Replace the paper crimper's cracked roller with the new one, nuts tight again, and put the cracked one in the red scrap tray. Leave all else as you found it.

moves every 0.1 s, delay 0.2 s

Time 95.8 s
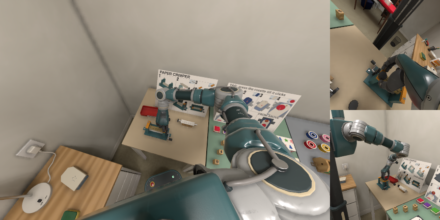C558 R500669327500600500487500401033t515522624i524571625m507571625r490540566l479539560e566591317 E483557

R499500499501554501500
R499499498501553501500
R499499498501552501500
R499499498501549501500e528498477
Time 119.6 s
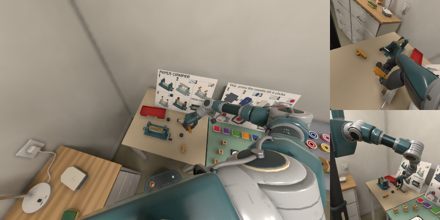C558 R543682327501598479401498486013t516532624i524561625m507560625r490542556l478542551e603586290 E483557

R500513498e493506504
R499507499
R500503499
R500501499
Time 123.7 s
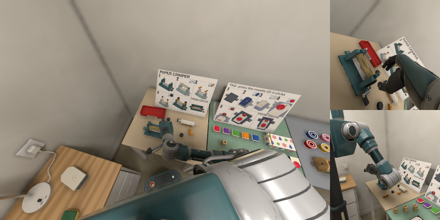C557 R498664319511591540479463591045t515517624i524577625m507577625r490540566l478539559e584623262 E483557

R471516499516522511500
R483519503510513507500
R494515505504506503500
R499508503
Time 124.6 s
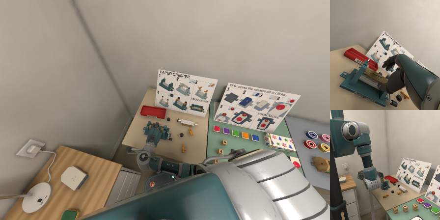C557 R485671320516581557522441578045t515517624i524577625m507577625r490540566l478539559e552637251 E483557

R500506504t500501500
R501512508i500499500m500499500
R502515510
R502513509t500502500i500498500m500497500
R502511507t500504500i500496500m500495500
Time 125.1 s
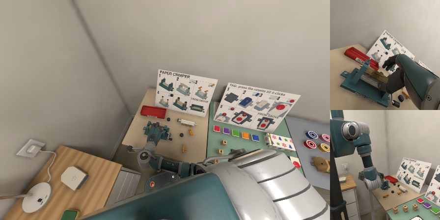C557 R485674322516581557522441578044t515518624i524577625m506577625r490540566l478539559e552637252 E483557

R501509506i500495500m500495500
Rt500503500i500496500m500495500
R500502500t500503500i500496500m500495500
Rt500503500i500496500m500495500
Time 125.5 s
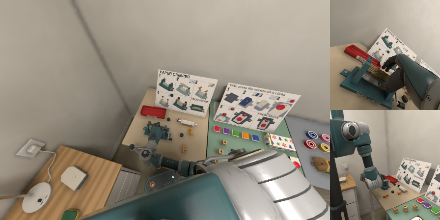C557 R486679325516581557522441578036t515521624i524572625m506571625r490540566l478539559e551637253 E483557

Rt500503500i500496500m500495500
Rt500503500i500496500m500495500
R499500499t500503500i500496500m500500499
Rt499503500i500496500m500500499
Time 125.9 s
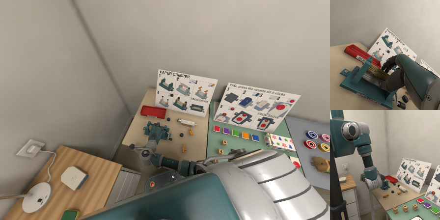C557 R486679325516581557522441578028t515524624i524568625m506566626r490540566l478539559e551637254 E483557

Rt500499500i499500500m500499499
Rt500506499i499497499m500494499r500500499l500500499
Rt501515496i499493497m499490497r500500497l501500497
Rt502520494i499489497m499488496
Rr500500497l501501497
Rr500500497
Rr500500497l500500498
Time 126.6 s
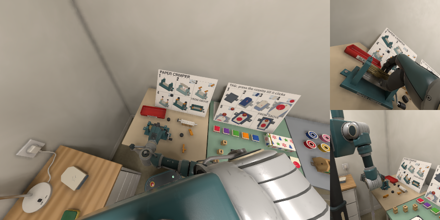C557 R486679325516581557522441578022t515528624i523565625m506565625r490540564l479539557e551637253 E483557

Rr500500497l500500498
Rr500500497l500500498
hold
R499495499r500501498l500501498
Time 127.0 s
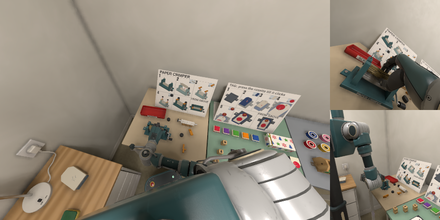C557 R486679325516581557522441578022t515528624i523565625m506565625r490540560l479540554e551637254 E483557

R499486499
R499477499
R500472498t501519494r499501499l500501499e506499503
R499469501499500500500e505499506
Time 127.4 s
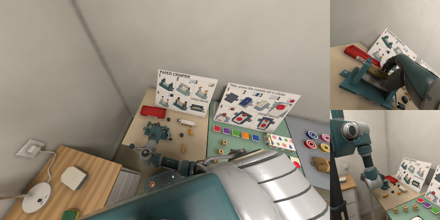C558 R486677325516581557522441578022t515528624i523564625m506564625r491541558l479541552e552637253 E483557

R497465508497499500500e502499509
R495467520493499501500r500501499e496499514
R492475534487499503500e489498523
R489488545482498504500e483497531
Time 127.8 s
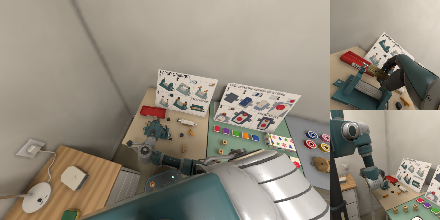C557 R486665326515582555522443579022t515528624i523564625m506564625r490542557l478542551e553637255 E483557

R488501552480497504500e479495535
R488513553479497504500e479492539
R488521552479497505500e483486548
R489527548480497505500e485483546
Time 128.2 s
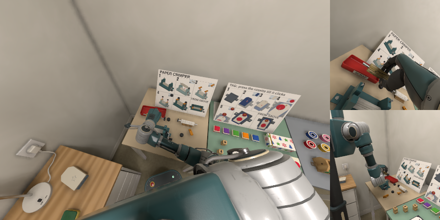C557 R482660342510593536522463590022t515528624i523564625m506564625r490542556l478542551e547636266 E483557

R491532543483498505500e483484537
R493531532487498504500
R496527518493499503500
R498518507497499501500
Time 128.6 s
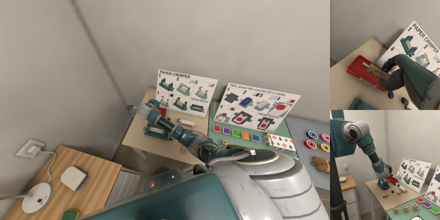C558 R478671361503600509519491598022t515528624i523564625m506564625r490542556l478542551e540630283 E483557

hold
hold
hold
R500501499
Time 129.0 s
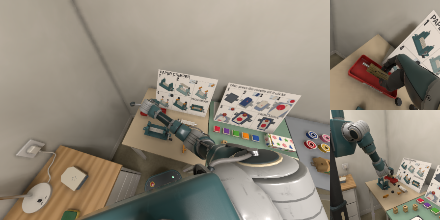C558 R476678366500600501518499598022t515528624i523564625m506564625r490542556l478542551e536628286 E483557

hold
hold
hold
R501506499
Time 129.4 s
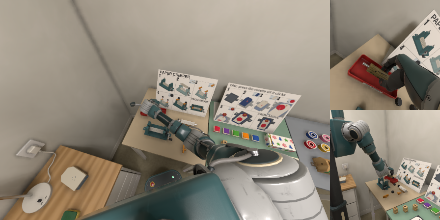C558 R476679366500600502518498598022t515528624i523564625m506564625r490542556l478542551e536628286 E483557

R503513500
R503518500
R501517500
R499515499
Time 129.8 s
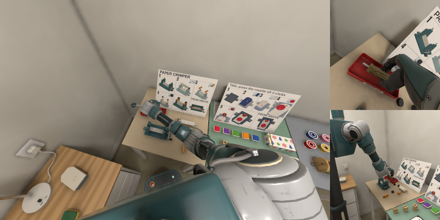C558 R477682366500600502518498598022t515528624i523564625m506564625r490542556l478542551e536628286 E483557

R499512498
R499508498
R500504499
hold
